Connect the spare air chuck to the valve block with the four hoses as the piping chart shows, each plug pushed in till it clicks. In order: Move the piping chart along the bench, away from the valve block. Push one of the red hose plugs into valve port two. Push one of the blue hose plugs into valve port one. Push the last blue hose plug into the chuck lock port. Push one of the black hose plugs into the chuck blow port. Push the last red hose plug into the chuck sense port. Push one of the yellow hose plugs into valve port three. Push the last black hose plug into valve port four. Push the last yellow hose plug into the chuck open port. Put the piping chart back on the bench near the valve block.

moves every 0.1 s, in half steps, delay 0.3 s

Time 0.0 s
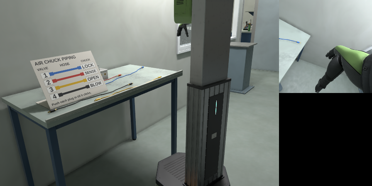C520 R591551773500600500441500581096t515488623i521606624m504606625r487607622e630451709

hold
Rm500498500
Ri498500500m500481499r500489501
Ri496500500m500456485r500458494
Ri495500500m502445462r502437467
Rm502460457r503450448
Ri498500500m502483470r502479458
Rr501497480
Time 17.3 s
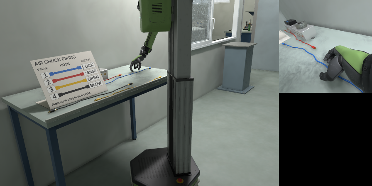C520 R484617735499576435406521527045t516521624i524581625m506581624r490540565e531515732

R488490391490496500500
R488490391494500499500
R488490391498502498500
R490488394503506497500
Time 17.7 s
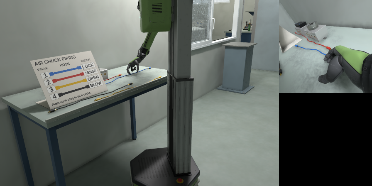C520 R479615711502567426405524520057t515511625i523583625m506583625r490540566e532514732

R491490406512510492500
R494490423519512490500
R493490435524514493500
R495490438523518497500
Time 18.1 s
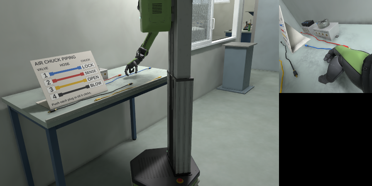C520 R477613689501566425406525521057t515511625i523583625m506583625r490540566e536515731

R495488425517520508500
R497488409509522514500
R492488402505522517500
R492488404503520517500
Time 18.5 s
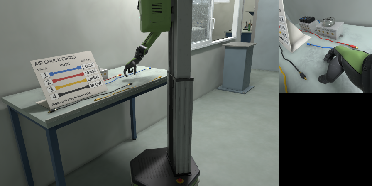C520 R475611674497577436410526534057t515511625i523583625m506583625r490540566e544519726

R493492419502516511500
R494494440501512506500
R496496469
R500498492
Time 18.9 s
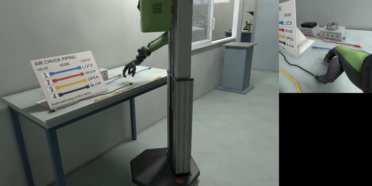C520 R473609656480578441414514549057t515511625i523583625m506583625r490540566e566537697

R502498502498500500500
hold
hold
R500500500500500500500 B500500497
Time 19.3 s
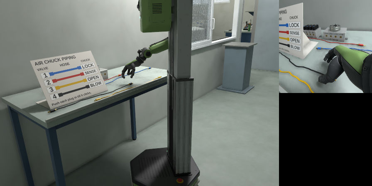C520 R472608647474578443416511554057t515511625i523583625m506583625r490540566e572542679

B499500493
B499500487
B498500481
B498500476
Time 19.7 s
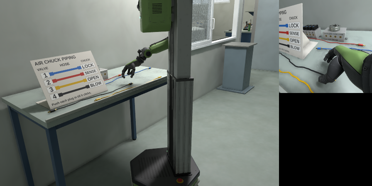C520 R472608647474578443417512554057t515511625i523583625m506583625r490540566e572541679

B497500471
B497500466
B496500461
R502500500 B496500456
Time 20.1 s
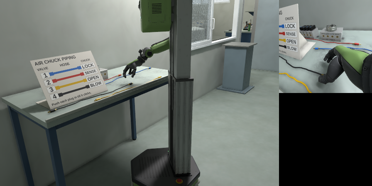C520 R475608651471578444419512558057t515511625i523583625m506583625r490540566e576541678

B495500451
B495500447
B494500443
B494500438
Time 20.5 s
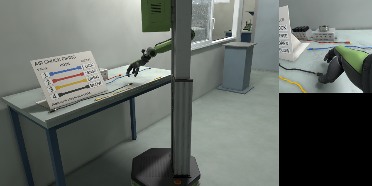C520 R480608657465578448426512566057t515511625i523583625m506583625r490540566e584541673

B493500434
B493500431
B493500428
B493501424
